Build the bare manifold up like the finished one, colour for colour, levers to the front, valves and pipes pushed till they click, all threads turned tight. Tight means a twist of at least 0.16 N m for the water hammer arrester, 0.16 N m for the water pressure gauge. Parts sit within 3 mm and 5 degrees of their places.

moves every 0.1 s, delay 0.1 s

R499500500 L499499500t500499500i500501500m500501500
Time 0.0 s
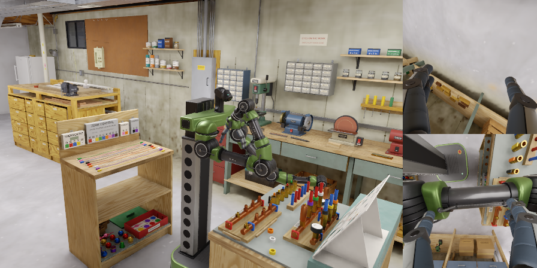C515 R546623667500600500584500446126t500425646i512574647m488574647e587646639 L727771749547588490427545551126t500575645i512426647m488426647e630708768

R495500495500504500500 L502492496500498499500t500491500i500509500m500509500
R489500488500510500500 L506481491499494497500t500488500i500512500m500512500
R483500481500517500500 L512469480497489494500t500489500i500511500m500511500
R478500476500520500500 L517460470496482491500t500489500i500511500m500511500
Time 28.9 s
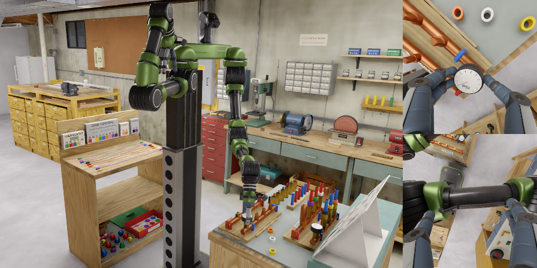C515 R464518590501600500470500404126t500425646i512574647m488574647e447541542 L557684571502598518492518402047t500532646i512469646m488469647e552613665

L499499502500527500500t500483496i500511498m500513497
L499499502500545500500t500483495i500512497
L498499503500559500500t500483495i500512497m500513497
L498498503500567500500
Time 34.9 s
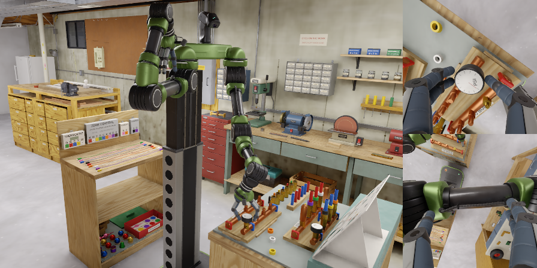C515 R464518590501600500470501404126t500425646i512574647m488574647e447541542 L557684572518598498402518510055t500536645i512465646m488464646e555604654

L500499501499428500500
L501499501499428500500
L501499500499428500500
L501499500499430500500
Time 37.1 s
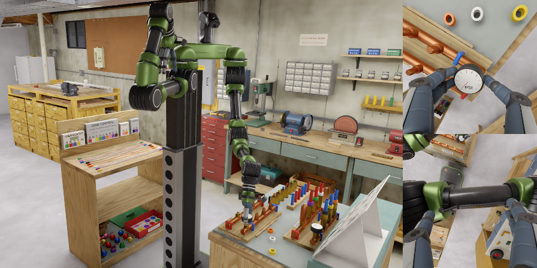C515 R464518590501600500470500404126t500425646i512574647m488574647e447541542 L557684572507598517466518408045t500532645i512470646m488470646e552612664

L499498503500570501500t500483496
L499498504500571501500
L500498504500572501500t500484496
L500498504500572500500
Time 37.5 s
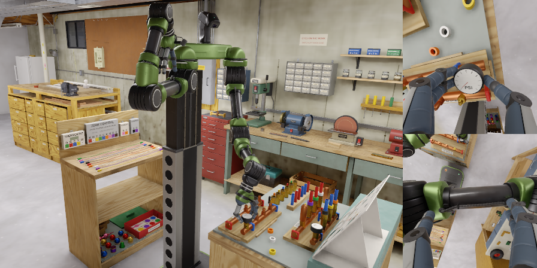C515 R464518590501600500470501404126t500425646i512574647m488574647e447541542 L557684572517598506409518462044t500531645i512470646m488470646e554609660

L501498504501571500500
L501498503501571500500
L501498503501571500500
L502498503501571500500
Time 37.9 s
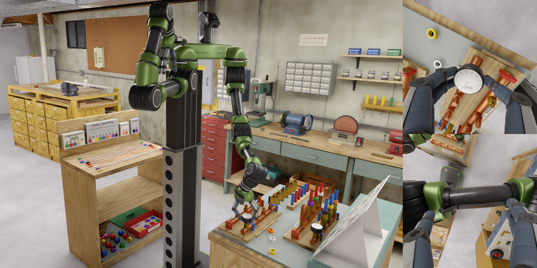C515 R464518590501600500470500404126t500425646i512574647m488574647e447541542 L557684572516598491412518544044t500531645i512470646m488471646e555603653

L502498503500571500500
L502498502500571499500
L502498502500571499500
L503498501500572499500
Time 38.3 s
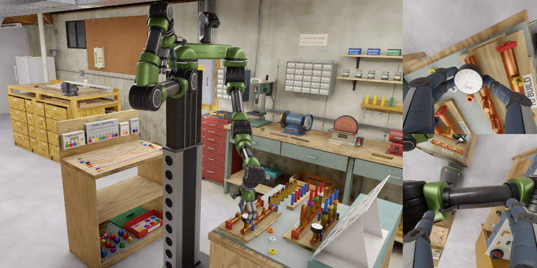C515 R464518590500600500470500404126t500425646i512574647m488574647e447541542 L557684573503598482475518595044t500531645i512470646m488471646e553598648

L502498501500572499500
L502498500500572499500
L502498500499571499500
L501498499499571499500
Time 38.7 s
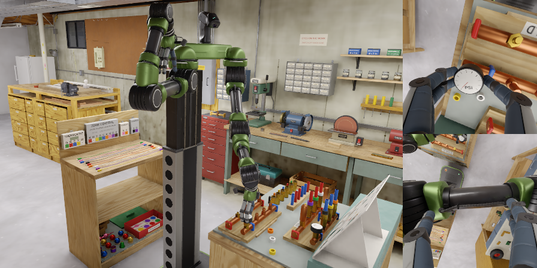C515 R464518590500600500470501404126t500425646i512574647m488574647e447541542 L557684572488598486555518581044t500531645i512470646m488471646e551599649

L501498499499571499500
L500498499499571499500
L500499499499572499500
L499498499499572500500
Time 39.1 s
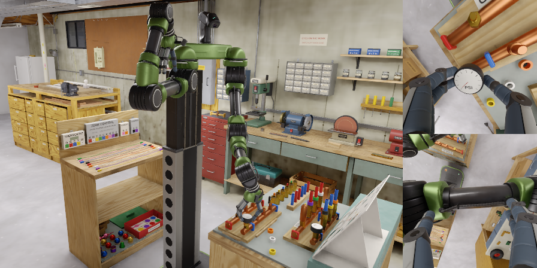C515 R464518590500600500470501404126t500425646i512574647m488574647e447541542 L558685572482598499598518512044t500531645i512470646m488471646e549605655

L499498500499571500500
L499498500499571500500
L498499500499569500500
L499498500499558500500
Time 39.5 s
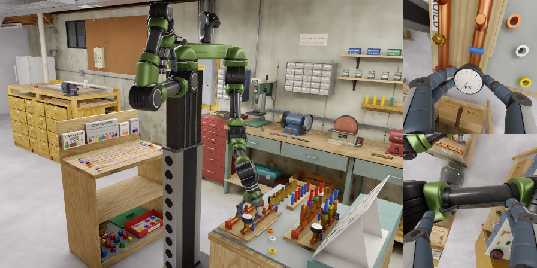C515 R464518590500600500470501404126t500425646i512574647m488574647e447541542 L558685572488598513572518433044t500531645i512470646m488471646e549611662

L499498501499544501500
L499498501499525501500
hold
L500498501
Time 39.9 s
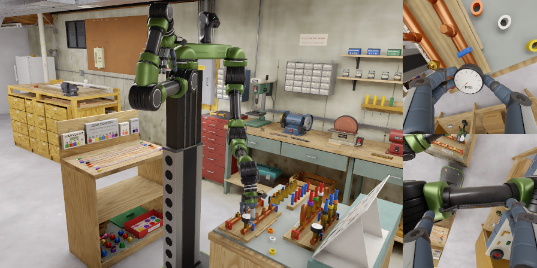C515 R464518590501600500470500404126t500425646i512574647m488574647e447541542 L557685572497598517523518404043t500531645i512470646m488471646e551612664

L500498501500501500500
hold
hold
Lt500488497i500509498m500509498
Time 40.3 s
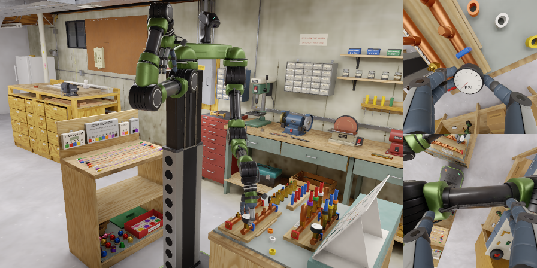C515 R464518590501600500470500404126t500425646i512574647m488574647e447541542 L557685572497598517521518404043t500531645i512470646m488471646e551612665

L500497501500498500500t500496499i500503499m500503499
L500498502500491500500t500501500i500499500m500499500
L501498502500481500500t500502500i500498500m500498500
L501499502500462500500t500503500i500497500m500497500
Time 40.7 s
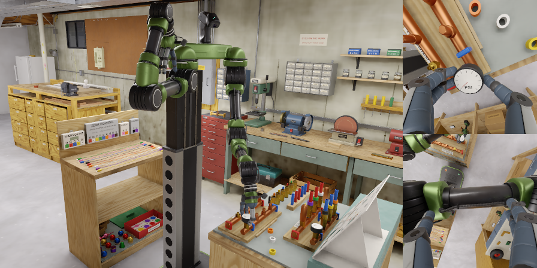C515 R464518590500600500470501404126t500425646i512574647m488574647e447541542 L557684571496598517526518405046t500532645i512469646m488469646e551612664

L501499503500445500500t500504500i500497500m500497500
L501500503500433500500i500497500
L501499503500429500500t500502500m500498500
L501499503500428499500i500498500m500498500
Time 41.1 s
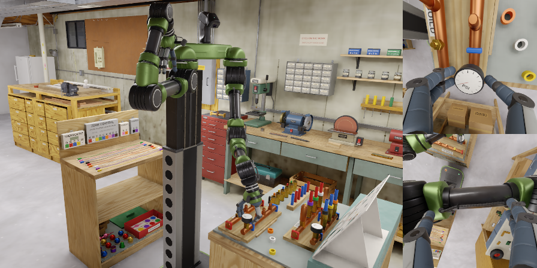C515 R464518590501600500470500404126t500425646i512574647m488574647e447541542 L558684572486598511578518440053t500536645i512466646m488466646e550611662

L501499503500428499500
L500499503500428499500
L500499503500428499500
L499499503500428500500
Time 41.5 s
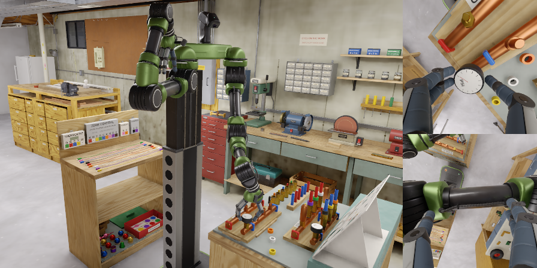C515 R464518590501600500470500404126t500425646i512574647m488574647e447541542 L557685572482598496596518521054t500536645i512465646m488465646e549606656

L499499503500428500500t500501500
L499498503501428500500t500501500
L499498503501428500500t500501500
L498498503501428500500t500500501
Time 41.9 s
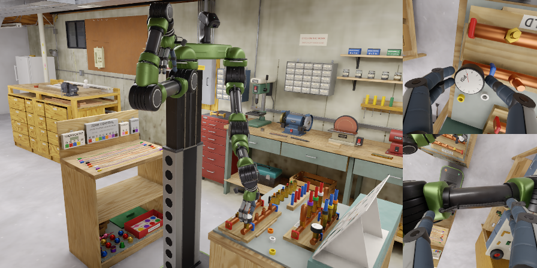C515 R464518590501600500470500404126t500425646i512574647m488574647e447541542 L557685572491598484546518587055t500537645i512465646m488465646e550600649

L498499503500428500500t500500501
L499498502500428500500
L499499502500428500500
L499499501500428500500
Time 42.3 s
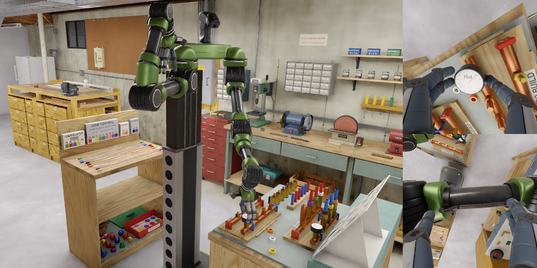C515 R464518590501600500470501404126t500425646i512574647m488574647e447541542 L557684572507598483464518591055t500537646i512465646m488465646e553598647

L498499501500428501500
L498499501500428501500
L499499500499428501500
L500499500500427500500
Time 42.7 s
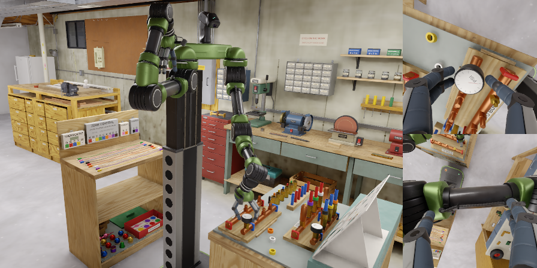C515 R464518590501600500470500404126t500425646i512574647m488574647e447541542 L557684572517598494407518531055t500537646i512465646m488465646e555603652

L500499501500427500500
L500499501500428500500
L500499501499428500500
L501499500499428500500
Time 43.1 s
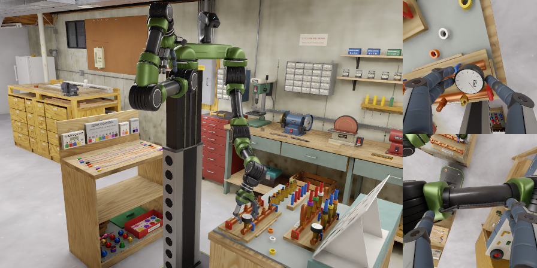C515 R464518590501600500470501404126t500425646i512574647m488574647e447541542 L557684572515598510416518448055t500537646i512465646m488465646e554609659

L501499500499430500500
L500499500499442500500
L500499500499456500500
L500499501499474500500
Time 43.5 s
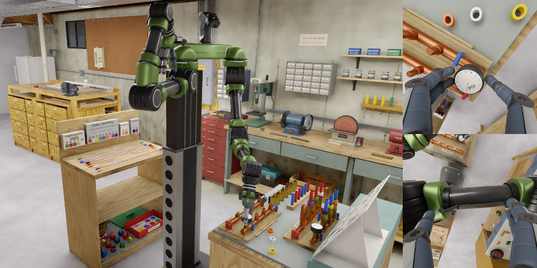C515 R464518590500600500470500404126t500425646i512574647m488574647e447541542 L557684571504598518477518404055t500537646i512465646m488465646e552612664

hold
hold
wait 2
L499500502t500495500i500504500m500505500
hold
